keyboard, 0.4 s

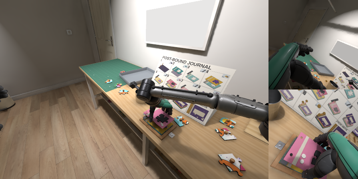R 106 392 389, -1 100 -1, 80 1 61, 84, tips 15 -1 125, 21 99 126, 4 97 125, -13 98 122, -27 93 108. L -357 166 206, 79 14 60, 50 41 -76, 96, tips 15 12 123, 21 -106 124, 4 -106 125, -13 -107 122, -28 -104 102. Base. Head 8 17. Camera 452, -2 52 86, 100 3 0

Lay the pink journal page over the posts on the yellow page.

R> a2 f6 w1 q1 x15
